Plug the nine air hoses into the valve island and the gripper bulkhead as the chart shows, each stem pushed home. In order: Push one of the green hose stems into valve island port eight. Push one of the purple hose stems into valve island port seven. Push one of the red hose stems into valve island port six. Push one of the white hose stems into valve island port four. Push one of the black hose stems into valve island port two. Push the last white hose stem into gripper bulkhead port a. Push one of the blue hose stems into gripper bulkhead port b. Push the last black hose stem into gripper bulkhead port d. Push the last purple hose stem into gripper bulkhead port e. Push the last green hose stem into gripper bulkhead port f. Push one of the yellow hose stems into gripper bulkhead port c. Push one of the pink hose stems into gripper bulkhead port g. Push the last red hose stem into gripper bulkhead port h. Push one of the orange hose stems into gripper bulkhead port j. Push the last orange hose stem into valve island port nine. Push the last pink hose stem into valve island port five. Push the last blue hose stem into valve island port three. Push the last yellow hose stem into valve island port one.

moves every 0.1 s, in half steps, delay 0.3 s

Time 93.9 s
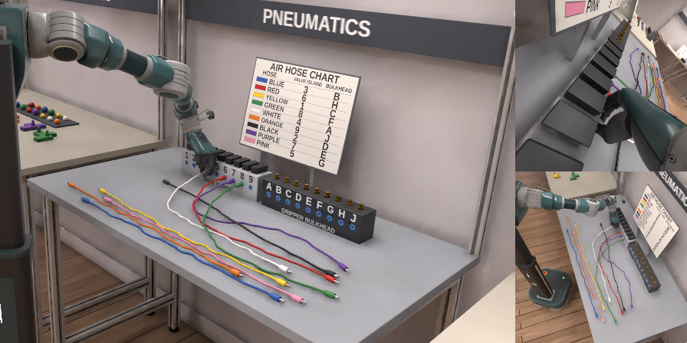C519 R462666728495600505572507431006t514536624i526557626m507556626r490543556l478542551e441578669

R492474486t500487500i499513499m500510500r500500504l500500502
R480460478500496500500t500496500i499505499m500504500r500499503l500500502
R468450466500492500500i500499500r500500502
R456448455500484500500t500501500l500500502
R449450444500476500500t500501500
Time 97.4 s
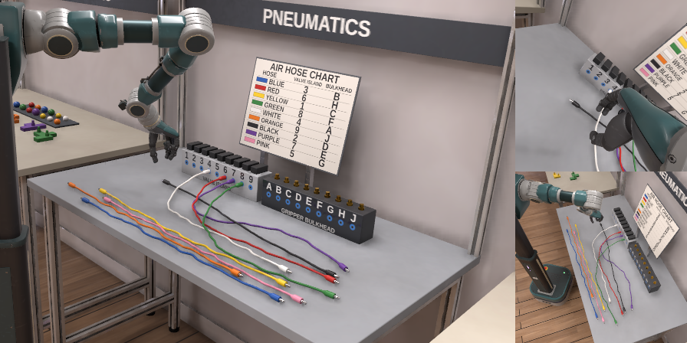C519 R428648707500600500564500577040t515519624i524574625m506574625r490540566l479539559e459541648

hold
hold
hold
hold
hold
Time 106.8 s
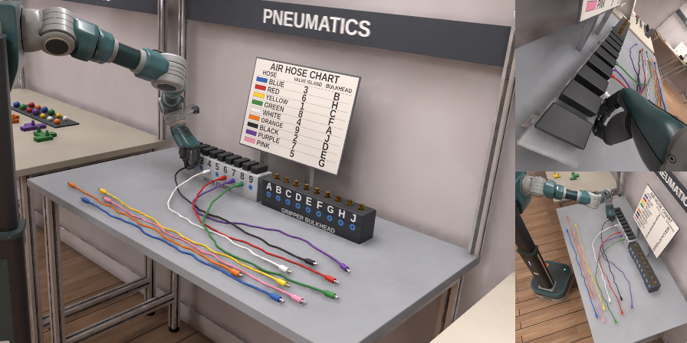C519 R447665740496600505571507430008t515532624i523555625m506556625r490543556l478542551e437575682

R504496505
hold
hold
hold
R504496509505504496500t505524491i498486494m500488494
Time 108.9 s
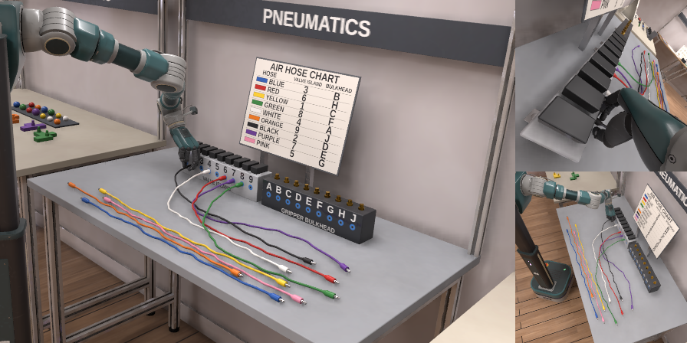C519 R446666740496600505573506432017t513528624i526559625m508561625r490543556l478542551e436576683

Ri498496500m499495500r500498508
Rt500505500i499502500m500495500
Rt500499500m500495500
Rt501507498i499495498m500497498
Rt503522492i498487496m499490494r500500498l500500498
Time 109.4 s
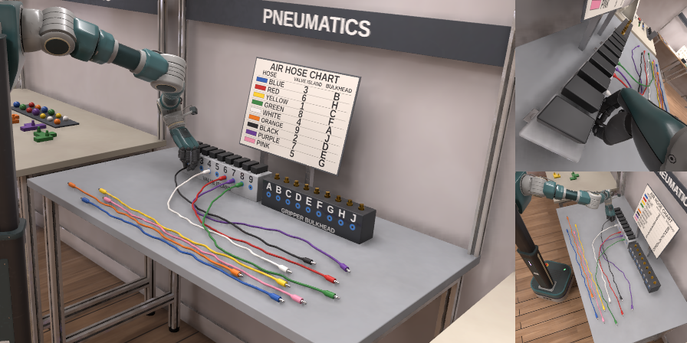C519 R446666740496600505573506432011t515532624i524558626m506557625r490540566l479539560e436576683

Rt504535484i497481493m499484490r500500497l501500497
hold
R498496499t505533484i497482493r500500497l501501497
R499496502500502500500t505533483i496482492r500500497
R501496510500504500500t506536482i495481492m504485492l500500498
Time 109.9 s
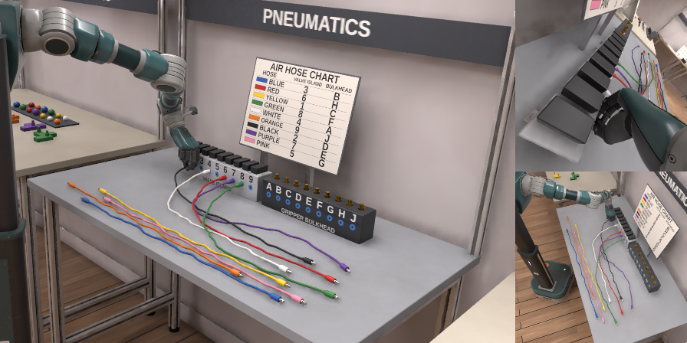C519 R446666740496600505573506432006t514535624i524557625m502554624r490540563l479539558e436576683

R506496517501506498500t506537480i494480490r500500497l500500498
R510494524503508499500i496478490m503483490l500500498
R513492530503510499500t506537480m501481489r500501497l500501498
R513492530
hold
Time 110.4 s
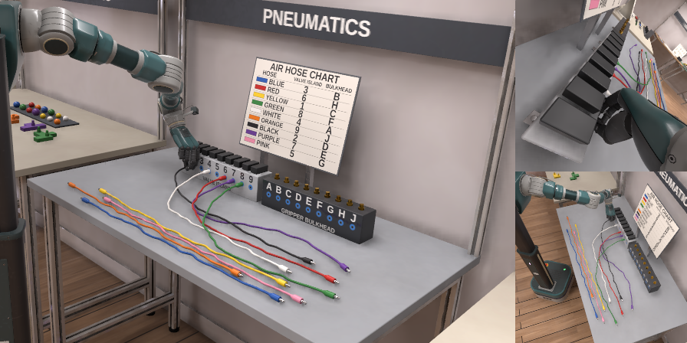C519 R447666741496600503571505430005t514536623i528557626m504555625r490540559l479540554e434577684

Rt508536481i496476490m498478488r500501499l500501499
hold
R507494516505498498500
R506496506505490498500t508537481m498477487r499501499l500501499
R505496496503484499500
R499498493503488499500
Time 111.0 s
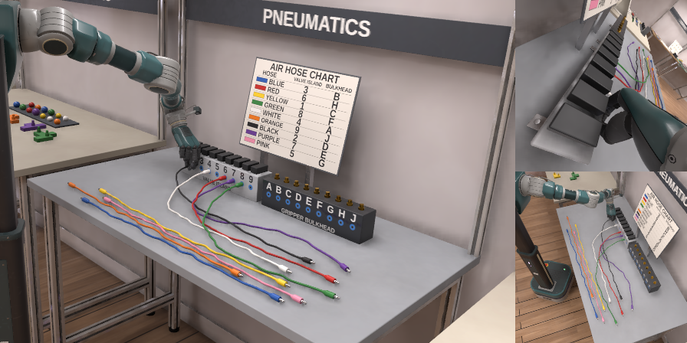C519 R447666742495600503568505427006t512537623i524558626m507558627r490542557l478541552e432578687

R496498491
R493496492
hold
hold
R497498496r500501500
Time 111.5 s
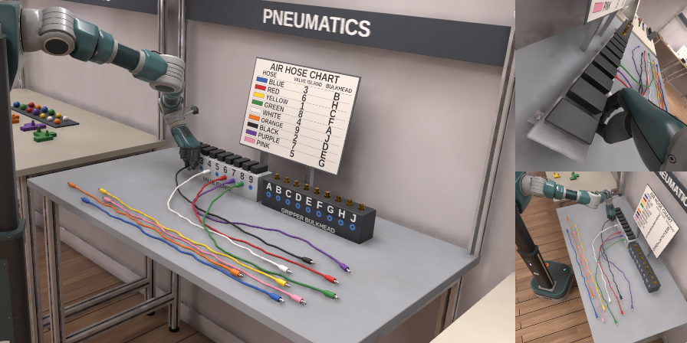C519 R447666742495600505573507432006t514536624i524558626m506556626r489542556l478542551e436576683

R499498497t504526489i497486494m499488493r500500502l500499501
Rt501501498i500506499m500507498r500499503l501498505
R497496494t500482501i500514500m500514500r500498508
R494484490t500478501i500515499m500520499r500499505
R490470485t500480501i499515499m500516500l500500502
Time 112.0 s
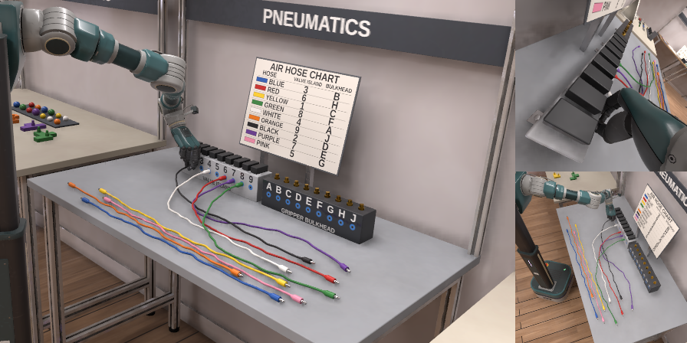C519 R447666741496600505573507432006t515536624i525558627m506556626r490543556l478542551e436576683

R479458477500502500500t500493500i499507500m500508500r500500502l500500502e520470488
R468452466500504500500i499503500
R460450453500508500500t500502500r500500502l500500502
R457454437498514499500m500499500r500500502
R470464422498520499500
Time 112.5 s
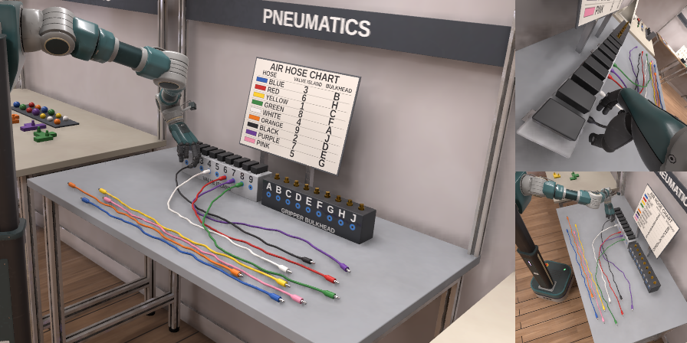C519 R445660738496600505573506432047t515515625i524577625m506577625r490541563l478540557e439572681

R488474418497522501500l501499501
R500486438497518501500
R503494465
R502500480500506500500e505502487
R504500481499506502500e505518478
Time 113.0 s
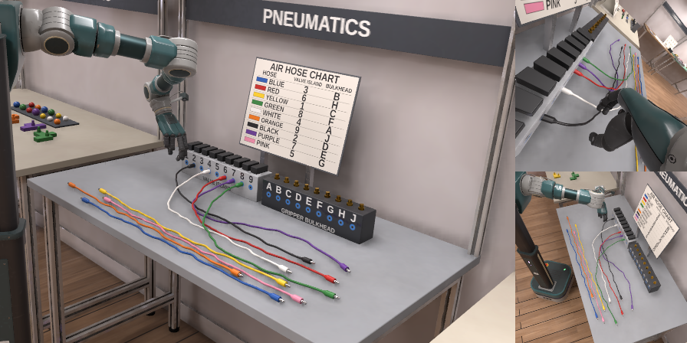C519 R437650721497600505563505423045t515517625i523577625m506577625r490541566l478540559e447561671

R505500478497506501500e506528469
R505498478e504526472
R504498480501506498500e504524472
R505498482501506498500e503526470
R506498481500506500500e501526473
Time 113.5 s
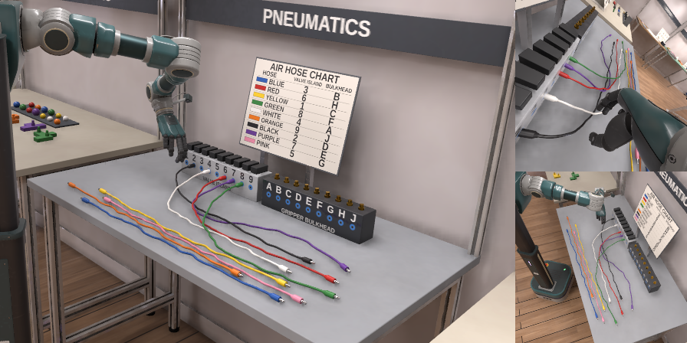C519 R439649715497600504558505418045t515517625i523577625m506577625r490541566l479539559e450562666

R506496481500506500500e501520473
R504498480e502516476
R505498478500506500500e502514476
R511498460498512499500e500528454
R518498439498518499500e499540428
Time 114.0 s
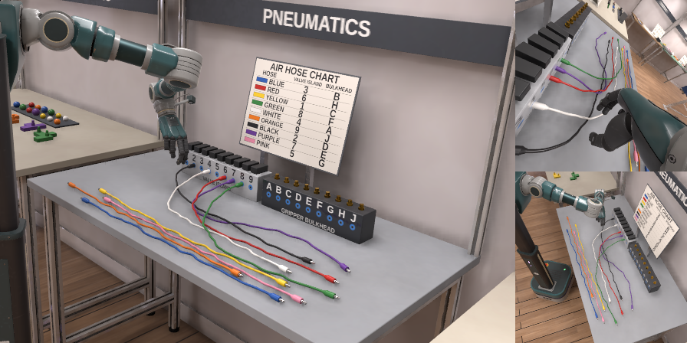C519 R441649710498600504553505415045t515517625i523577625m506577625r490541566l479539559e450568658

R525498422498520499500e497540416
R532496410499526497500e493534407
R539496398497530496500e487528396
R541496390497532498500e484516397
R540496392497532498500
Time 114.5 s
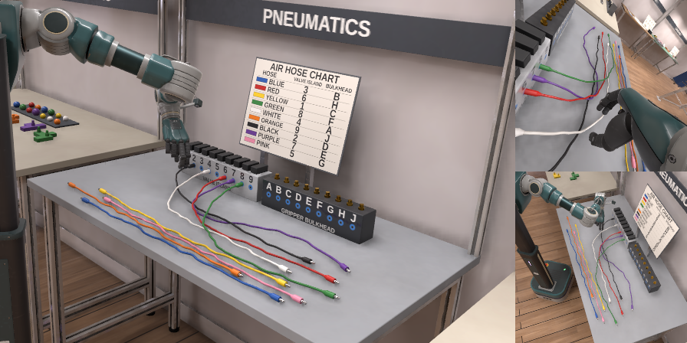C519 R446649697498600503542504409045t515517625i523577625m506577625r490541566l479539559e450575643

R535496405498528499500e477510418
R528496422498524499500e477510435
R515498453498514499500
R504500484
R499500502498500499500
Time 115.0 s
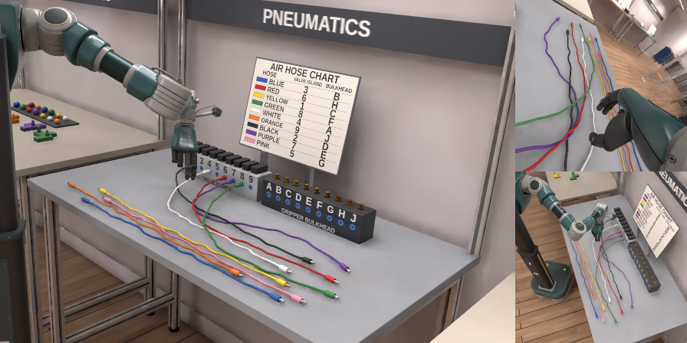C519 R457648669500600502515502401045t515517625i523577625m506577625r490541566l479539559e446580615

hold
hold
hold
hold
R495500504
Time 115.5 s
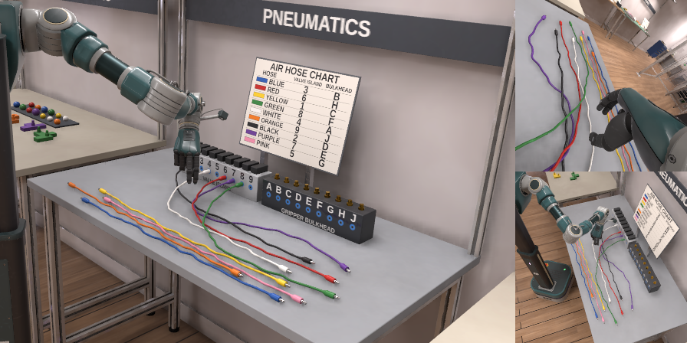C519 R459648663500600501509501400045t515517625i523577625m506577625r490541566l479539559e444581610

hold
hold
hold
B500499499
B502496493
B504490484
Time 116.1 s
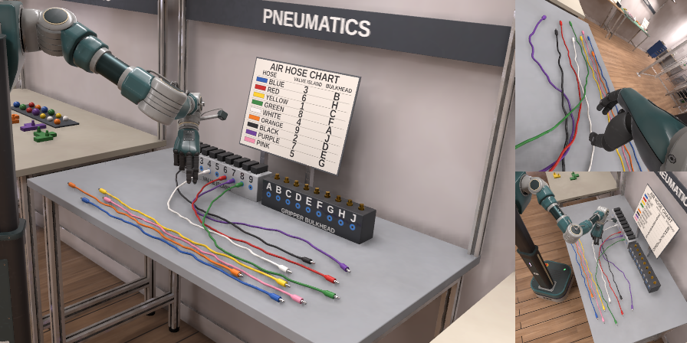C519 R459648663500600500509500400045t515517625i523577625m506577625r490541566l479539559e444581611

B507483473
B509476464
B511471456
B513467449
B514463442
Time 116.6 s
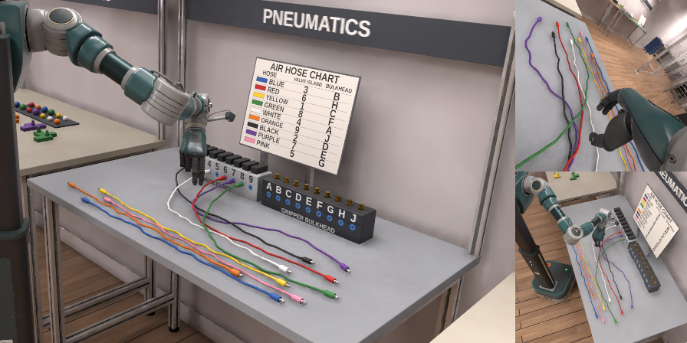C519 R466648659500600501503501400045t515517625i523577625m506577625r490541566l479539559e447581609

B515460436
B516457432
B517455430
B517454428
B517454428
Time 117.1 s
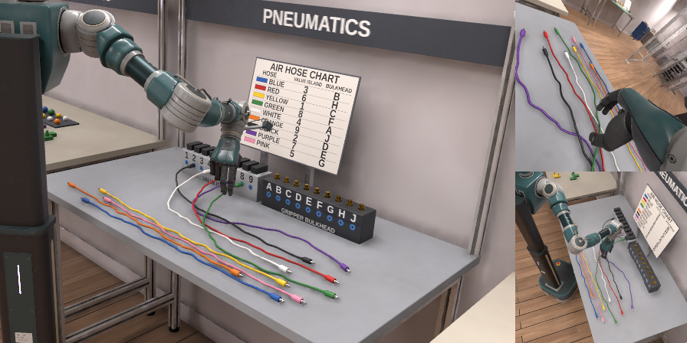C519 R491648642500600500481500402045t515517625i523577625m506577625r490541566l479539559e461581597

B516454429
B516456432
B515459435
B514462440
B513466447
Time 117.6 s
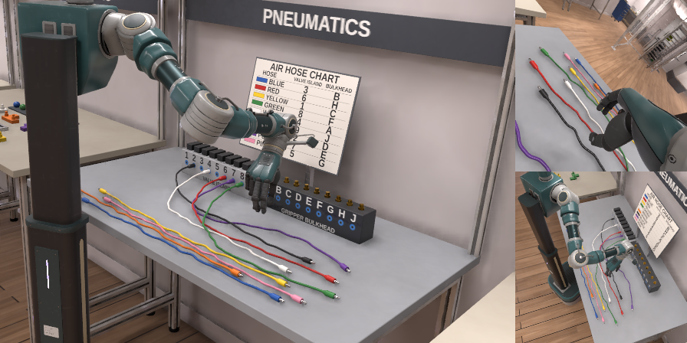C519 R516648612500600500456500410045t515517625i523577625m506577625r490541566l479539559e475581577

B511471454
B509477462
B507482471
B506488481
B503494490
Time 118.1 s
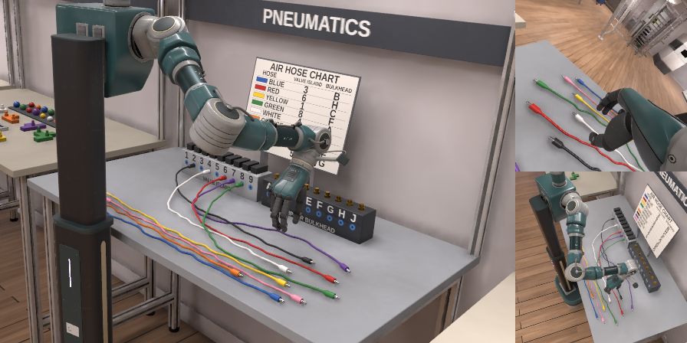C519 R529648586500600500438500421045t515517625i523577625m506577625r490541566l479539559e482581559

hold
hold
hold
hold
R499504502
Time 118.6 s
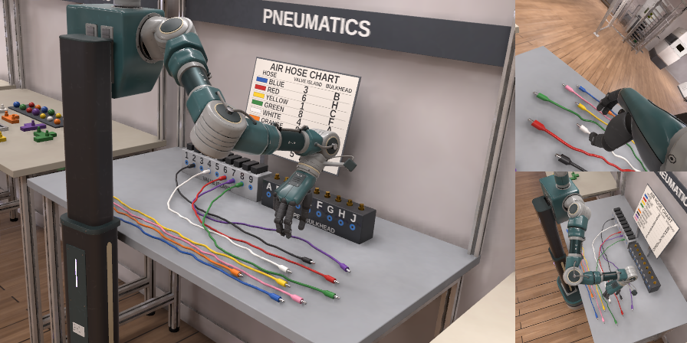C519 R531648579500600500434501425045t515517625i523577625m506577625r490541566l479539559e483581553

R493520505
R485540506500502500500
R483552506
R485556506
R491552504
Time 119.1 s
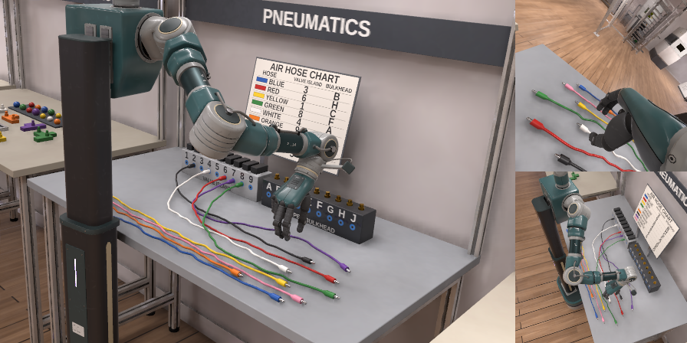C519 R530651579500600500434501425045t515517625i523577625m506577625r490541566l479539559e483581554

R496546503e508512511
R497538501
R499528502
R497516501
hold
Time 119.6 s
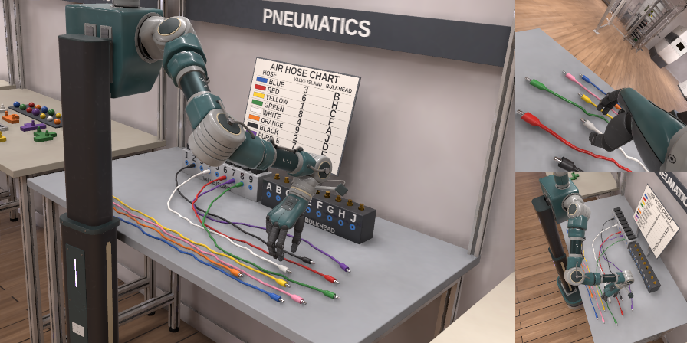C519 R528665580500600500434500425045t515517625i523577625m506577625r490541566l479539559e483587556

hold
R499498502
R499500502t500503500i500497500m500497500
R498508503500498500500t500505500i500495500m500495500
R497516505501494498500t500505500i500495500m500495500
R498518503t500505500i500495500m500495500
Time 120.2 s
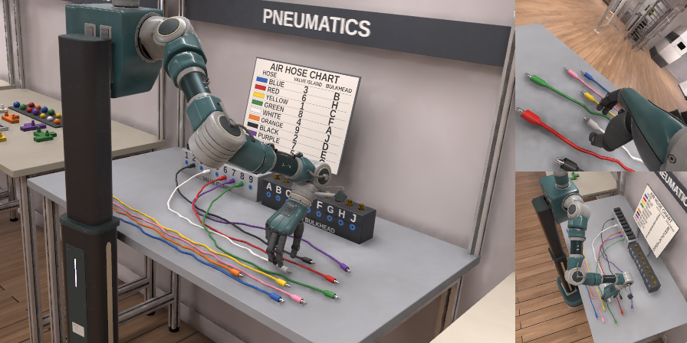C519 R528668580500600501434501425045t515517625i523577625m506577625r490541566l479539559e483588558

R499514502500498500500t500504500i500495500m500495500
R503506506t500505500i500495500m500495500
R508502511t500505500i500495500m500495500
R503502506t500505500i500495500m500495500
R497506498t500505500i500495500m500495500
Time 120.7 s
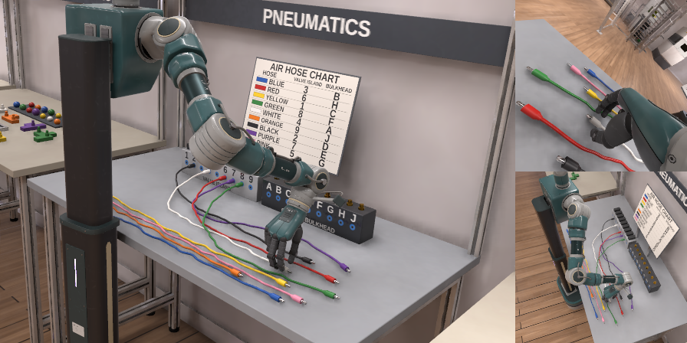C519 R528672581501600501436501423029t515524625i523569625m506568625r490541566l479539559e483589558

R495512497t500505500i500497500m500495500
R497514501t500505500i500501500m500499500
R501510503t500505500m500501500
R499504502t500505500
Rt500505500
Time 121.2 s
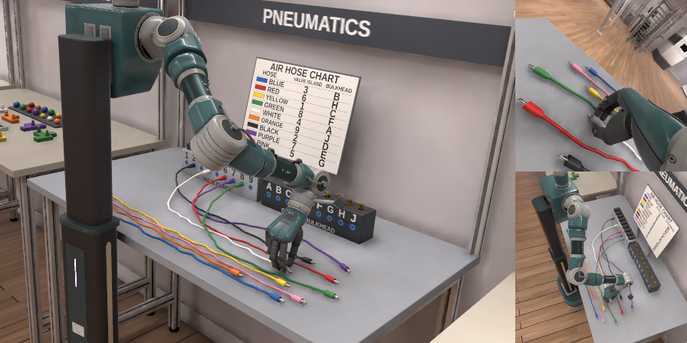C519 R529674581500600501436501423015t515532625i523562626m506561626r490541566l479539559e484590560

Rt500506500
Rt500507499
Rt500506498i500498499m500497499
Rt501511496i500494499m500494498r500500498l500500498
Rt501516493i499491497m500491496r500500497
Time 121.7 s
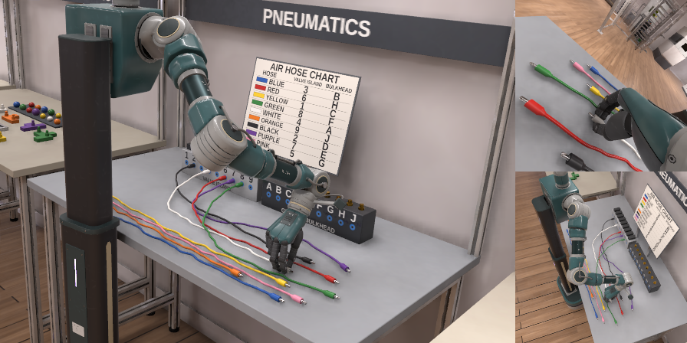C519 R529674581501600501436501423012t515536625i523564626m506563626r490541566l479539559e484591560

R497502501t502517493l501500497
Rm499491497r500500497
R497500501i499493498r500500497l501501498
R497492501l501501498
R496482503m500492496r500500497l500500498
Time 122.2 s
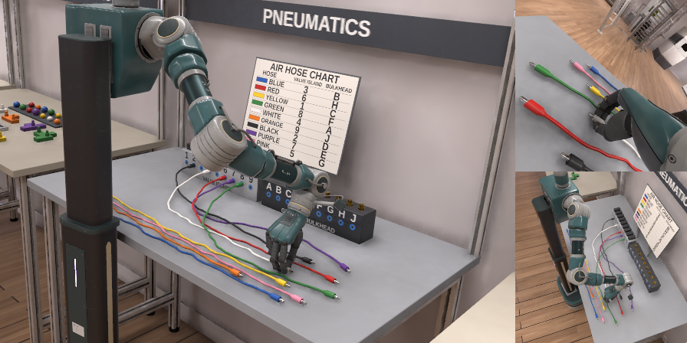C519 R529675581501600501436501423009t515538624i524563625m507561625r490541563l479539557e484591560

R494468510500498500500i499492498l500500498
R490458522500494500500
R484450537500488500500r500501497l500501498
R478446547500482500500e500494496
R472454558500476500500e499504502
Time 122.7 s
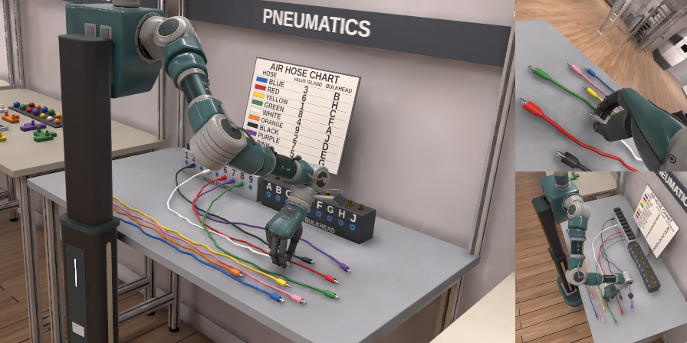C519 R528670582501600501437501422009t516538624i524563625m506561625r490540559l479540554e483590559

R470466566500470500500r500501499l500501499e504512509
R468480574500462500500
R465494579502454501500
R464500581502450501500r500501499
R464502581502450501500
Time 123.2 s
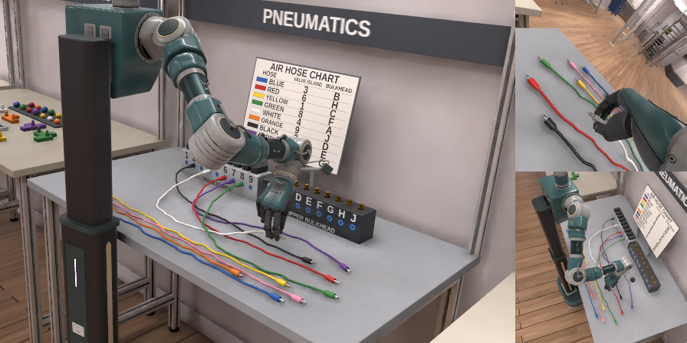C519 R522658597501600501456502410009t516538624i524563625m506561625r490542557l478541551e483589558

R463502583502452501500e545506534
R463504583502452501500e555504542
R463504583502452501500e561502550
R461504582503452502500e564500558
R462502580503452502500e563500567
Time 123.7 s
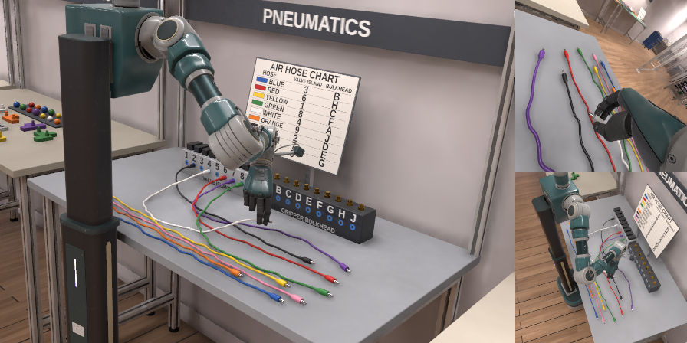C519 R512658619500600502500502400009t515538624i524563625m507561625r490543556l478542551e493591566

R461502579501452503500e561500575
R461504579501452503500e558500585
R463504578501452503500e551500586
R472504576501452503500e538502580
R481504574502454501500e523506570
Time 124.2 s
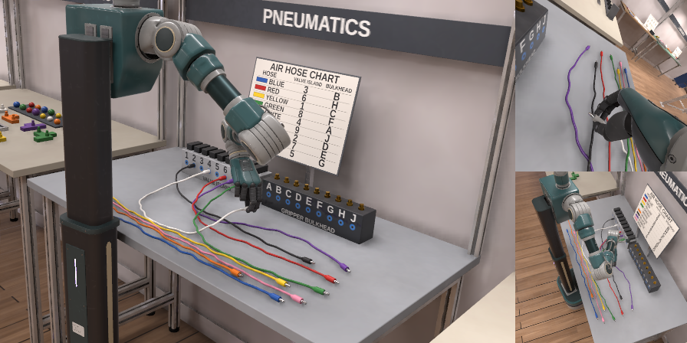C519 R502659641499600503545504411009t515539624i524563625m507561625r490543556l478542551e509593584

R504508571502470501500e512508552
R525512566502488501500e505510540
R543514563e507506533
R550512558503498499500e508502532
R545510550e506498526
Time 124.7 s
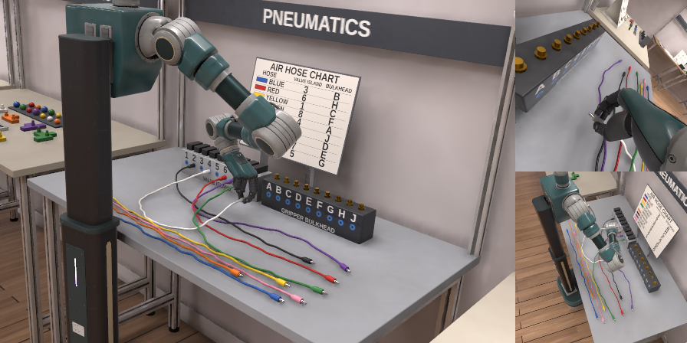C519 R499661662497600503574504433009t515539624i524563625m507561625r490543556l478542551e517596605

R535508540
R518504521t502515494m499491496
R503500506
R498498499
hold
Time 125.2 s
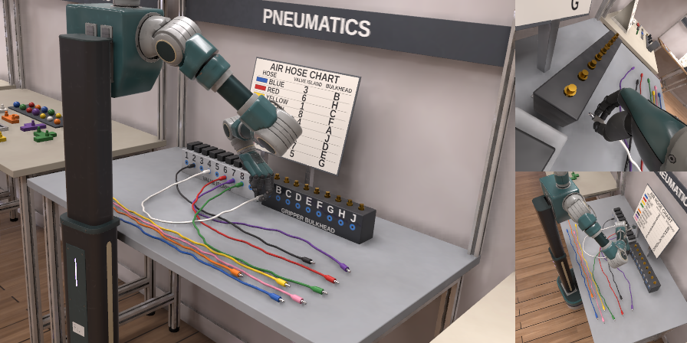C519 R511664676496600504575505434009t515538624i524563625m507561625r490543556l478542551e518597614

hold
hold
R497500498
hold
R497498498
R497498498
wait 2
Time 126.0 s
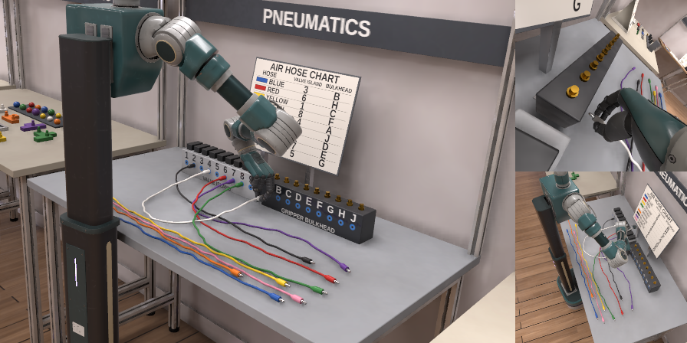C519 R511664676497600504575505434009t515538624i524563625m506561625r490543556l478542551e518597614

R500502512503490499500
R502502522504482497500
R504500521504488497500
R508500514
R507500508
R503498506
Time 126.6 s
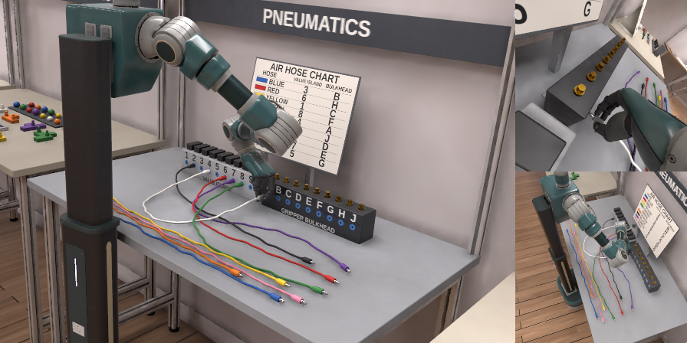C519 R511664678497600505579506439009t515538624i524563625m506561625r490543556l478542551e518597615

R500498504
hold
hold
hold
R506498510505512496500t502518494i498490497m500490496
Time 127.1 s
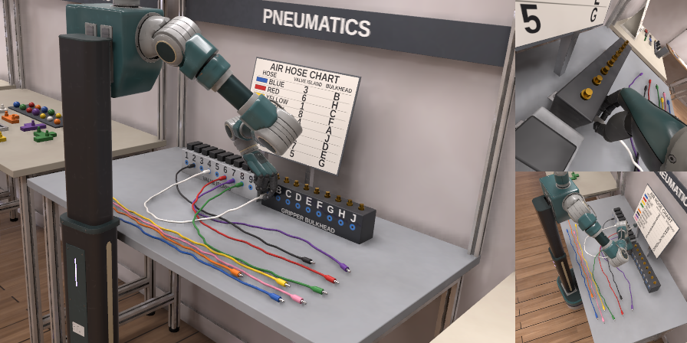C519 R513665680497600506580506440009t515538624i524562625m506561625r490543556l478542551e518597616

R512498520508524493500t503523491i498488496m500488495
R510498519506520494500t504524490m500487494
Rt505525490
Rt506524490m499487494
hold
R504498509503498499500t505519493i499491497m499490496
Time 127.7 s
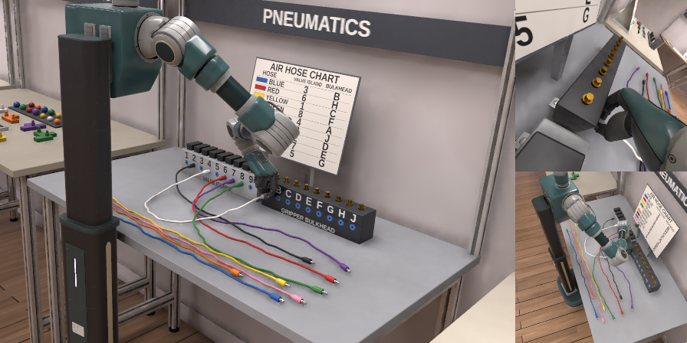C519 R515665682501600509573505431008t513538624i523561625m507561625r490543556l478542551e517599618

R503498504499494502500t502506498i500497499m500497499
R499500497494490506500t500499500i500501500m501500500
R495502488493496508500t500499500m501501500
R494504483494504506500t499499500i500502500m500502500
R493504484t499499500i500503500m500503500
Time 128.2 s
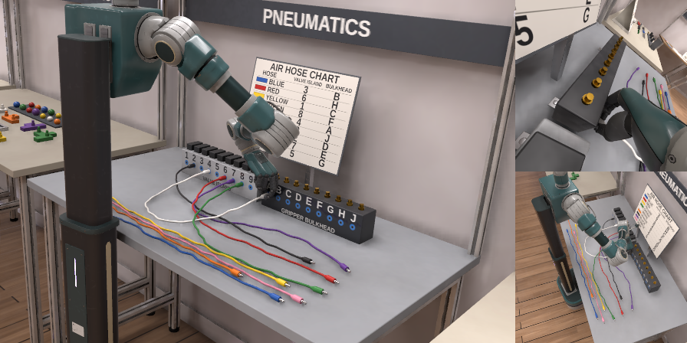C519 R515665682500600508574506433010t514537624i523562625m507561625r490543556l478542551e517599618

Ri500502500m500502500
Rt499500499i500499500m500499500
Ri500497500
Rt499501499i500496500
Rt499502499
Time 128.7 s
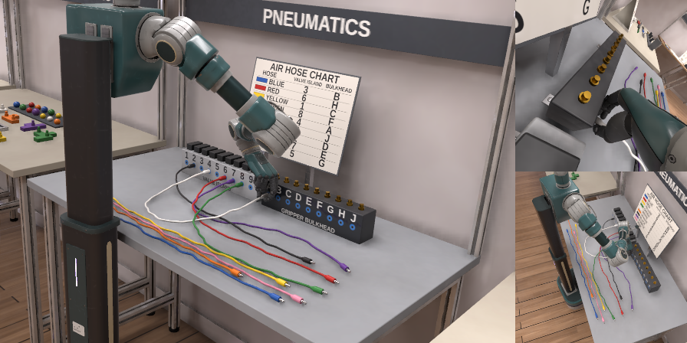C519 R514665680496600505573506432016t514534625i523565625m507564625r490543556l478542551e517599617

Rt502500500i501497500m499495500r500498510l501497509
Ri501496500
Rm499495500
Ri500499500m500495500
Ri500501500m500495500
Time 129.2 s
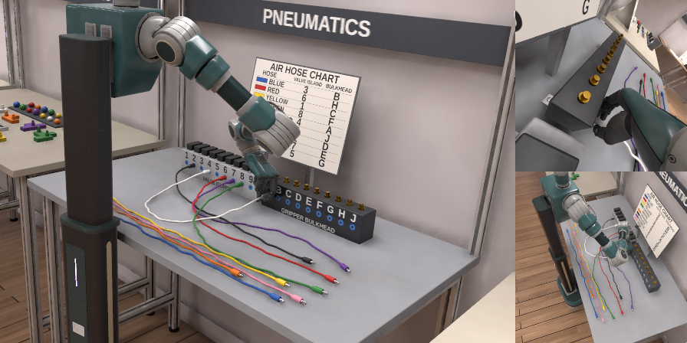C519 R514666679496600505573506432012t514533624i523560625m507560625r490541561l479539556e517599617

Ri500499500m500499500
Rt502517495i498492498m499494496r500500499l500501498
Rt504531487i497485494m499487492r500500497l500500497
Rt506540479i496480491m499481489l501500497
Rr500500497l501500497
